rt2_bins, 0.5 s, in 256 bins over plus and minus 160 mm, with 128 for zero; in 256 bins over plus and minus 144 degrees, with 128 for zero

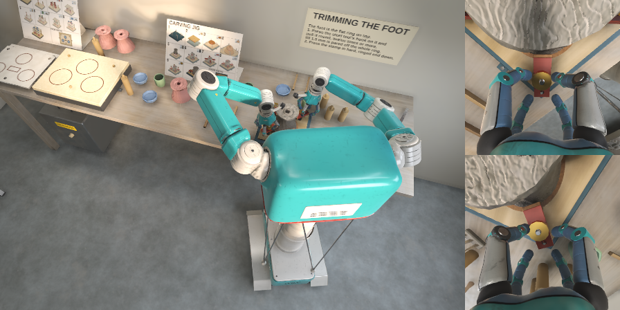R 468 -69 87, -5 13 -99, 77 -63 -12, 51, tips 0 -34 124, 28 0 122, 0 31 123, -32 0 123. L 376 138 89, 6 -14 -99, -34 -93 11, 45, tips 0 27 122, 31 0 123, 0 -31 123, -31 0 123. Base. Camera -471 360 1256, 52 -3 -86, -7 -100 0

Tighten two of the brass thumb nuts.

0 127 131 129 125 132 93 181 128 131 127 130 128 129 128 128 128 128 128 128 131 121 129 127 127 130 155 128 132 129 128 128 128 128 128 128 128 128 128 128 128 128
